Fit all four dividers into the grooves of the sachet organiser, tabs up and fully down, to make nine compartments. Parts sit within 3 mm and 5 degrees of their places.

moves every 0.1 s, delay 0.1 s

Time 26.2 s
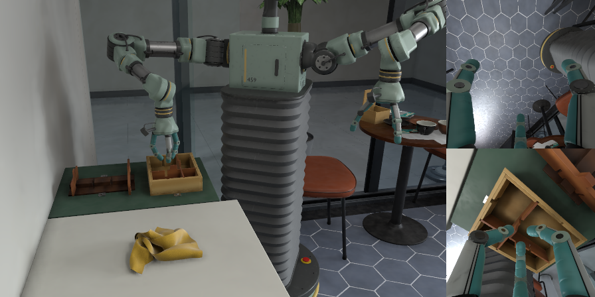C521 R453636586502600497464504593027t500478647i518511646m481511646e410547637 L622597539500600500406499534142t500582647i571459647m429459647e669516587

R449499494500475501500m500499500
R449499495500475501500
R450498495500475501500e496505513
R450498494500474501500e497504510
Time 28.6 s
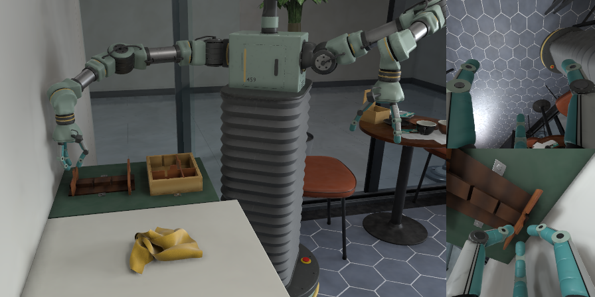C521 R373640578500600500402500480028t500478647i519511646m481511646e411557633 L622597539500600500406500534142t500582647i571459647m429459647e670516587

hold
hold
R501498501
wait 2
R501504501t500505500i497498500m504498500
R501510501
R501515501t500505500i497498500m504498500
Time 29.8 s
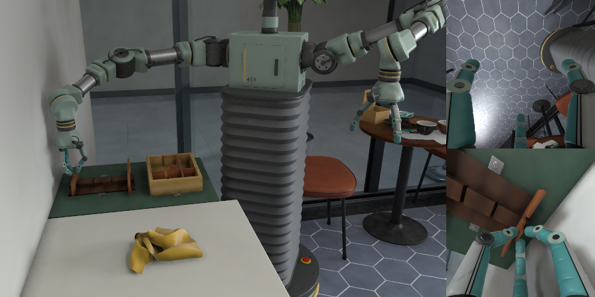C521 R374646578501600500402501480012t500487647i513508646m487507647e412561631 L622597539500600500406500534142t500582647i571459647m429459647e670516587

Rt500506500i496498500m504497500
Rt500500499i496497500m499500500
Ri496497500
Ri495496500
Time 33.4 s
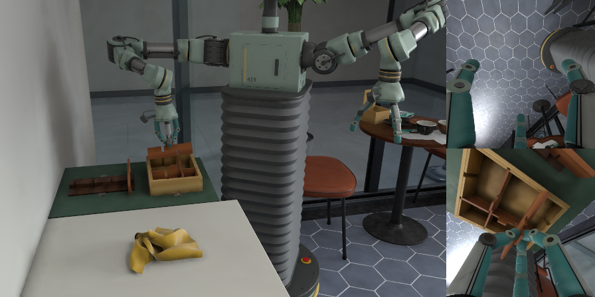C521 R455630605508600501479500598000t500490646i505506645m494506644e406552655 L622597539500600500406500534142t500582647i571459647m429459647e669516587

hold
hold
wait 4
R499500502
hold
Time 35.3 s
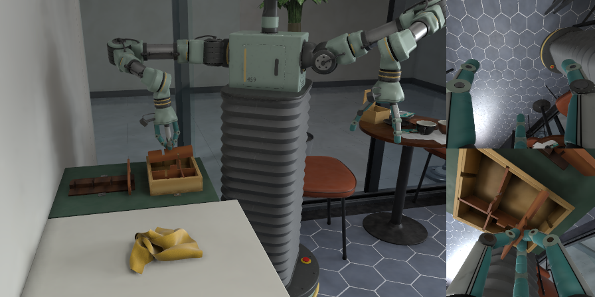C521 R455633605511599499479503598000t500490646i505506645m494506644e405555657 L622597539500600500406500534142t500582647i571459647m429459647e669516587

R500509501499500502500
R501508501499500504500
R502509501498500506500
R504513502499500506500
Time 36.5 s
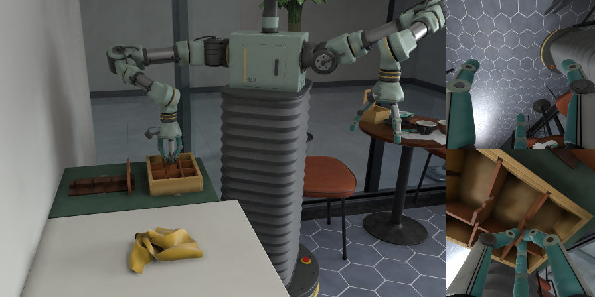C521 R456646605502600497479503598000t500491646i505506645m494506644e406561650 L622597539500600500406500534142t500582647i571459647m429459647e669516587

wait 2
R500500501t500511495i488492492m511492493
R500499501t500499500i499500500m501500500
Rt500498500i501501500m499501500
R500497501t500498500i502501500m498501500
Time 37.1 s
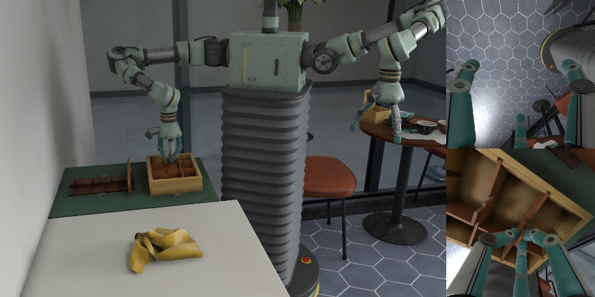C521 R456646605502600497479503598004t500488646i506507646m493507645e406561650 L622597539500600500406500534142t500582647i571459647m429459647e669516587

R500488501t500497499i503501499m497501499
R500478501500499500500t500492500i508503500m493503500e499487502
R497471500500493500500t500491500i512504500m490504501e499483504
R494471498500486500500i509503501m492503502e499480505 Le499500498
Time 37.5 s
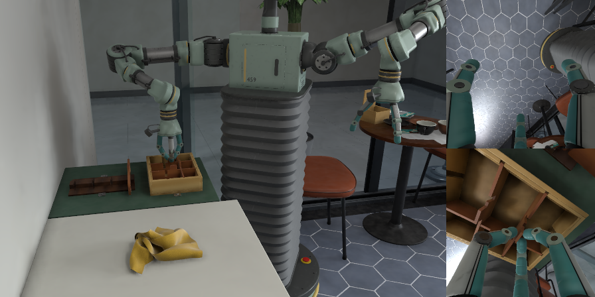C521 R456642605502600497478503597018t500481646i513509645m487509644e406558651 L622597539500600500406500534142t500582647i571459647m429459647e669516587

R488477495500479500500m495501502
R483485492500476500500m497500501
R479492490501474501500i501500501
R477496490501474501500i501500501
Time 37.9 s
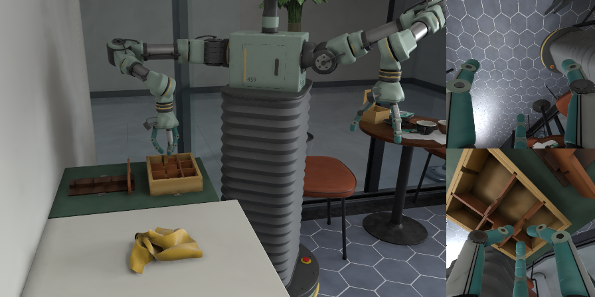C521 R452636603502600498459503591026t500478646i518511646m482511646e406554653 L622597539500600500406500534142t500582647i571459647m429459647e669516587

R477498489500474501500
R477498489500474501500
R476499489500473501500
R476498489500473501500
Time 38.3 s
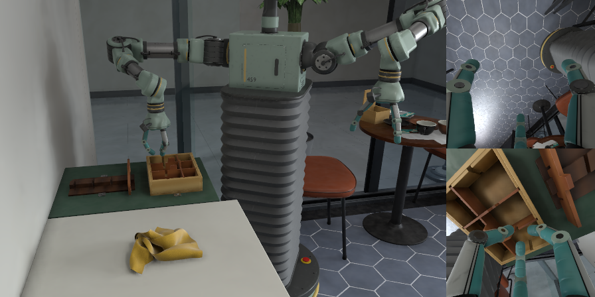C521 R444636599502600499432502573027t500478646i519511647m481511646e406551654 L622597539500600500406500534142t500582647i571459647m429459647e669516587

R476499489500473501500
R477499489500473500500
R477499489500473501500
R477499489500474501500
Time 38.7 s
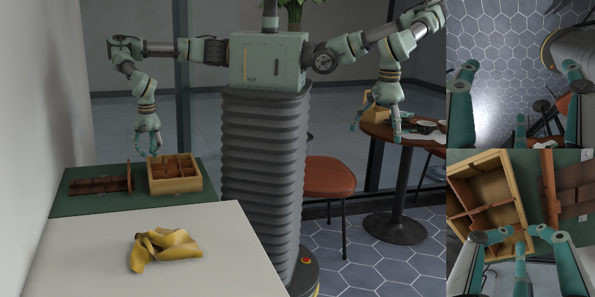C521 R437636596502600500416502554027t500478646i519511647m481511646e406550654 L622597539500600500406500534142t500582647i571459647m429459647e669516587

R477499489499474501500e501500496
R477499489499474501500e501501495
R476499489499473501500
R476498489500473501500
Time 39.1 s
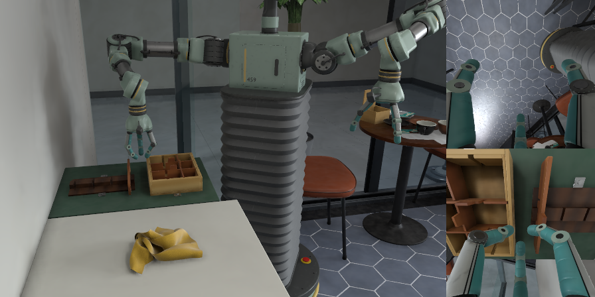C521 R430636592501600500404501528027t500478646i519511647m481511646e406550654 L622597539500600500406500534142t500582647i571459647m429459647e670516587

R476500489500473501500
R477502489500473501500
R480506490500474500500
R484510492499475500500
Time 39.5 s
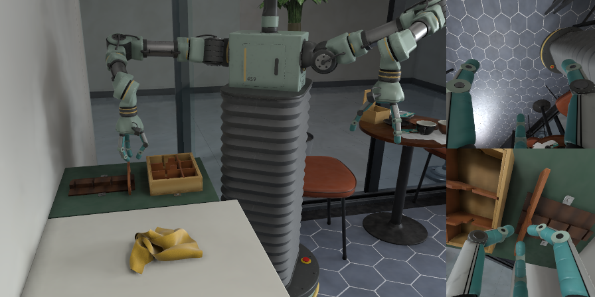C521 R422637588500600500400500495027t500478646i519511647m481511646e406549651 L622597539500600500406500534142t500582647i571459647m429459647e670516587

R490509496500482500500
hold
hold
hold
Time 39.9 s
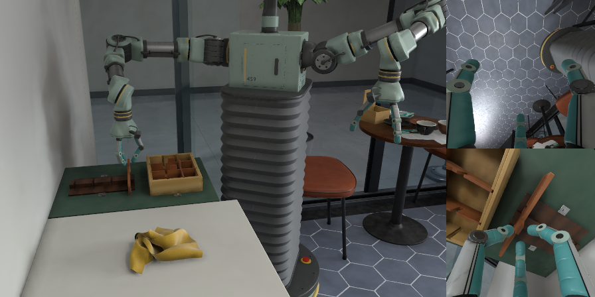C521 R419639587500600500402500480027t500478646i519511647m481511646e406550650 L622597539500600500406500534142t500582647i571459647m429459647e670516587

hold
R500505501t500503501i496497500m503499501
R500512501t500504501m504498501
R500517501t500505500i495497500m504498500
R500518501t500506500i495497500m505497500
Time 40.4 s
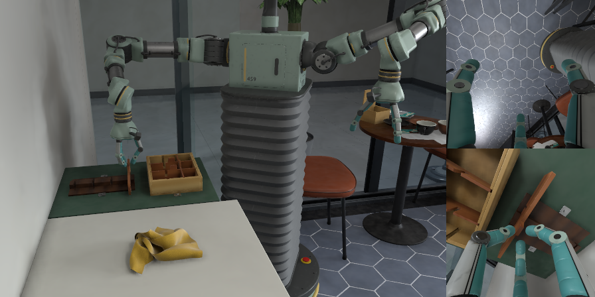C521 R419641587500600500402500480021t500481647i516509647m484510647e406551650 L622597539500600500406500534142t500582647i571459647m429459647e670516587

R500514501t500506500i495497500m505497500
R500510501t500505500i495497500m505497500
R501506501t500501499i499499499m505497499
Rt500509495i490493494m510494494
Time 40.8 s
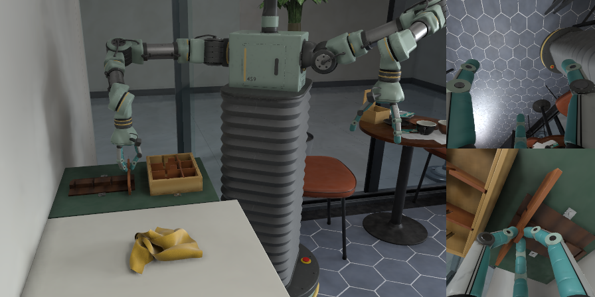C521 R419646587500600500402500480010t500486648i511507647m489507647e407553648 L622597539500600500406500534142t500582647i571459647m429459647e670516587

Rt500518490i481488487m518488487
Rt500524486i475484480m523484481
Ri480484483m519485484
R500497501t500523486
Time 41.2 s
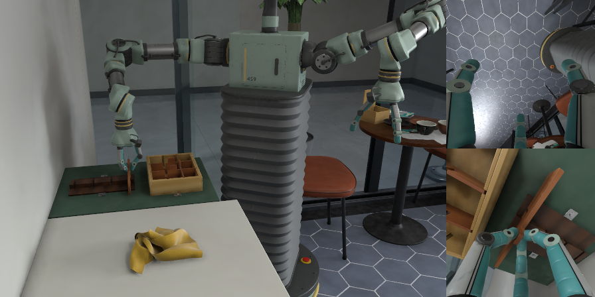C521 R419647587500600500402500480003t500488646i505506644m494506644e407554648 L622597539500600500406500534142t500582647i571459647m429459647e670516587

R500490501i482484484m518484484
R500479501e499497506
R500464501
R502453502t500522487i483483485
R516449505501500501500m517483485
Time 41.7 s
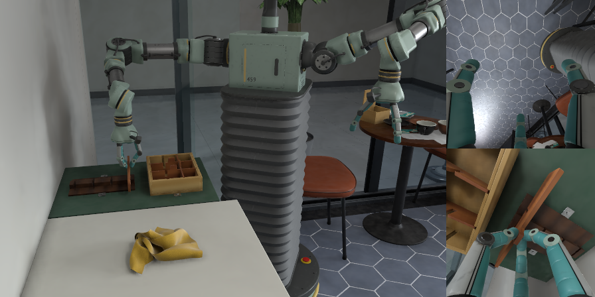C521 R419641587500600500402500480003t500488646i505506644m494506644e406551651 L622597539500600500406500534142t500582647i571459647m429459647e670516587

R532455508502500501500
R551469511503500501500i479485482m521486482
R562482513504500501500
R566492514504500501500
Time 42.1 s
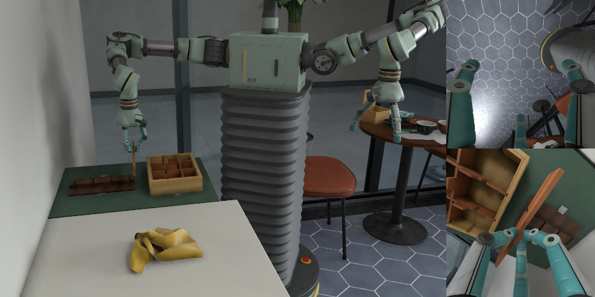C521 R429628589499600502402500480003t500488646i505506644m494506644e407546650 L622596539500600500406500534142t500582647i571459647m429459647e669516587

R563497514504500500500
R550505512503500500500
R535512509
R520514506
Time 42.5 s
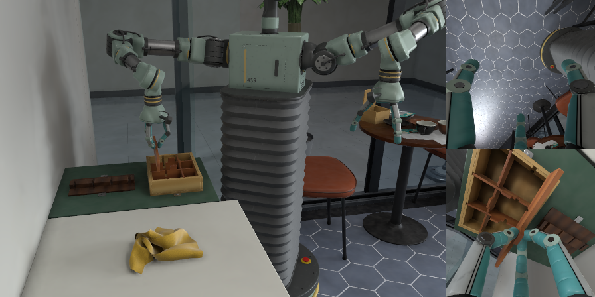C521 R447627592498600506402499480003t500488646i505506644m495506644e409546642 L622597539500600500406500534142t500582647i571459647m429459647e669516587

R509511503
R503506502
hold
hold
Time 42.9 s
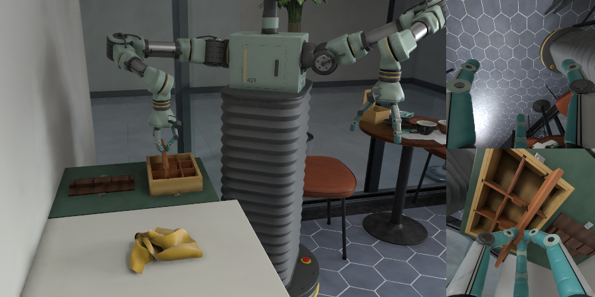C521 R451631593499600506402500480003t500488646i505506644m495506644e409548640 L622597539500600500406500534142t500582647i571459647m429459647e669516587

hold
hold
R499500501500500498500
R499501501501500496500
R499503501
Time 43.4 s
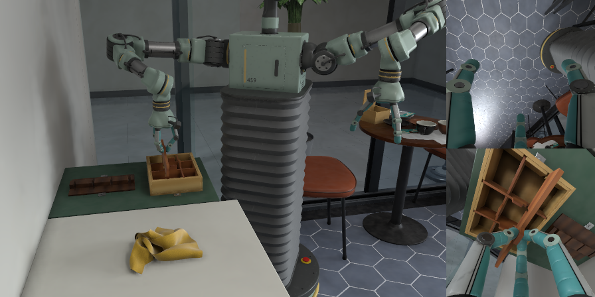C521 R451631593500600506402501480003t500488646i505506644m495506644e409548641 L622597539500600500406500534142t500582647i571459647m429459647e669516587

R499504501
R499507501
R500509501
R500510500499500500500
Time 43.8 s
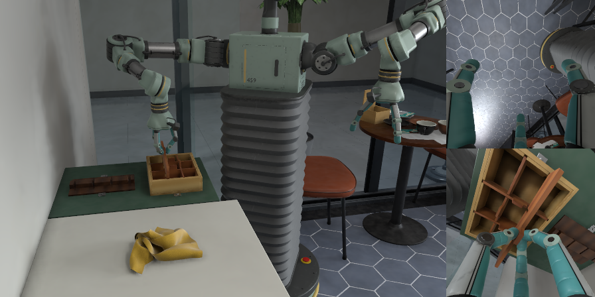C521 R451634593502600507402504480003t500488646i505506644m495506644e409550641 L622597539500600500406500534142t500582647i571459647m429459647e669516587

R500509500498500500500
R500508501496500499500
R500509503496500499500
R500513504495500499500
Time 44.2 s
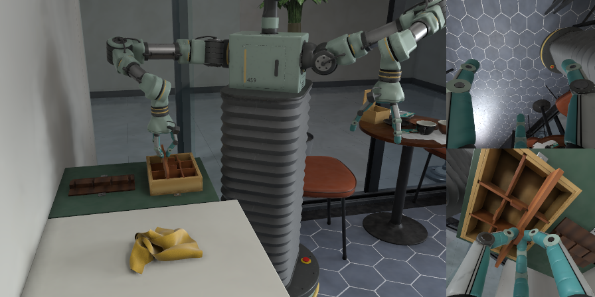C521 R451636593503600505402503480003t500488646i505506644m495506644e408551641 L622597539500600500406500534142t500582647i571459647m429459647e669516587

R499517504496500499500
R499520503497500499500
R499521502
R500518501
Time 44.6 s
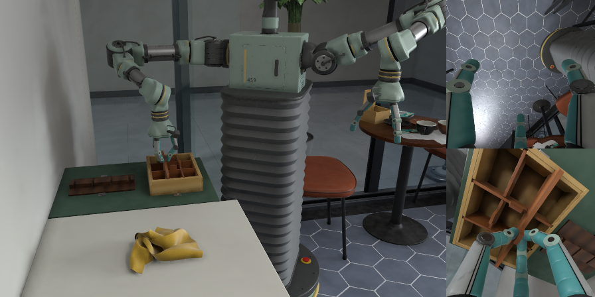C521 R451643594504600501402504480003t500488646i505506644m495506644e408556643 L622597539500600500406500534142t500582647i571459647m429459647e669516587

R500514501
R500508501
hold
hold
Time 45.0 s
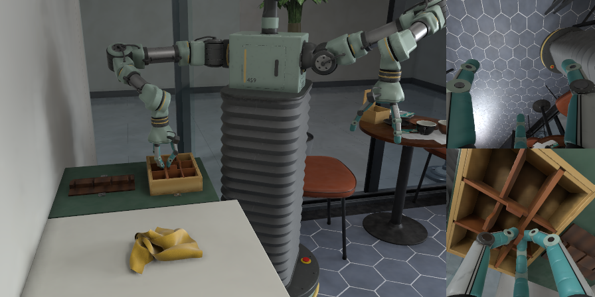C521 R451646594504600500402504479002t500488646i505506644m495506644e408558643 L622597539500600500406500534142t500582647i571459647m429459647e669516587

hold
R500500501t500512494i489492492m511492492
R500499501t500499500i499500500m501500500
Rt500498500i501501500m499501500
R500496502t500497500i502501500m498501500
R500488502t500497499i503501499m497501499
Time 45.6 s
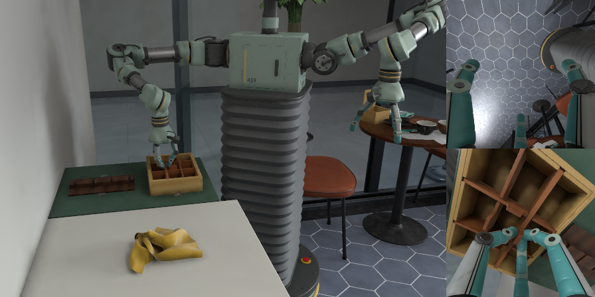C521 R451646594504600501402504479008t500485647i507507645m493507645e408558643 L622597539500600500406500534142t500582647i571459647m429459647e669516587

R501477502t500493499i508504500m492503500
R503463503t500494500i509503501m491503501e499480505
R506453505i509503502m492503502e498474508
R515448511m495502502
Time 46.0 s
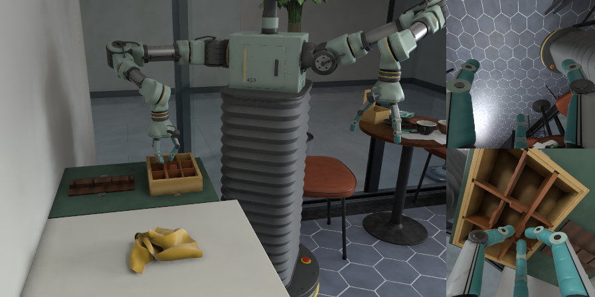C521 R451637594504600500402504480023t500478646i515510645m484510645e407553645 L622596539500600500406500534142t500582647i571459647m429459647e669516587

R524451517
R528460520i502500501m498500501
R527471520
R518482514m499500500
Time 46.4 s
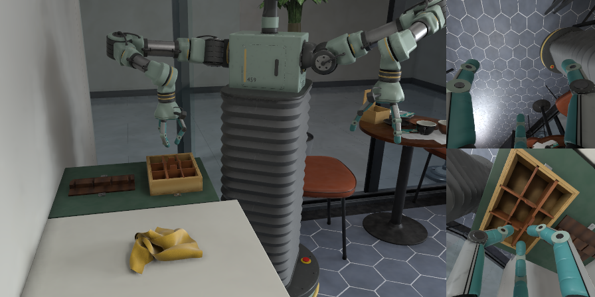C521 R459624599504600500402503480027t500478646i519511647m482511647e408546646 L622597539500600500406500534142t500582647i571459647m429459647e669516587

hold
hold
R501499502
hold
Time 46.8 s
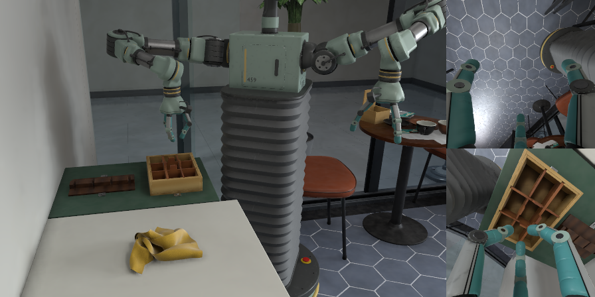C521 R461622601504600500402504479028t500478646i519511647m481511647e408545645 L622597539500600500406500534142t500582647i571459647m429459647e669516587

hold
hold
hold
hold
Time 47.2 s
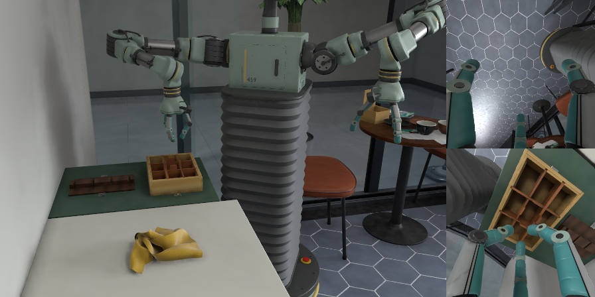C521 R461622601504600501402504479028t500478646i519511647m481511647e408545645 L622597539500600500406500534142t500582647i571459647m429459647e669516587

hold
hold
hold
hold
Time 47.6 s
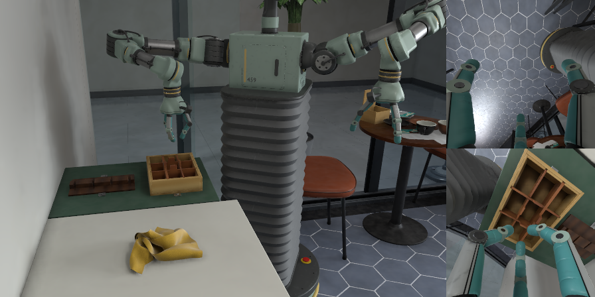C521 R461622601504600501402504479028t500478646i519511647m481511647e408545645 L622597539500600500406500534142t500582647i571459647m429459647e669516587

done
